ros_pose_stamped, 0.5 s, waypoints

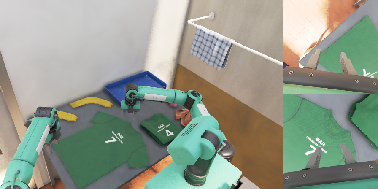R 627 -182 137, 0 0 -100, -61 -79 0, 50. L 648 284 194, -1 0 -100, 58 -82 -1, 50. Base. Camera -117 493 1100, 55 -57 -61, -66 -74 9
right_pose: {position: {x: 0.6266, y: -0.1823, z: 0.1368}, orientation: {x: 0.947, y: -0.322, z: 0.000, w: 0.001}}
right_gripper: {position: 0.0503}
left_pose: {position: {x: 0.6483, y: 0.2842, z: 0.1943}, orientation: {x: -0.953, y: -0.303, z: 0.004, w: 0.002}}
left_gripper: {position: 0.0501}
base: {forward: 0.0000, left: 0.0000, turn_left: 0.000}

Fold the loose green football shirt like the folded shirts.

right_pose: {position: {x: 0.6849, y: -0.2093, z: 0.1040}, orientation: {x: 0.821, y: -0.571, z: 0.003, w: 0.001}}
left_pose: {position: {x: 0.7058, y: 0.2492, z: 0.1240}, orientation: {x: -0.840, y: -0.542, z: 0.000, w: -0.002}}
base: {forward: 0.0000, left: 0.0001, turn_left: 0.000}
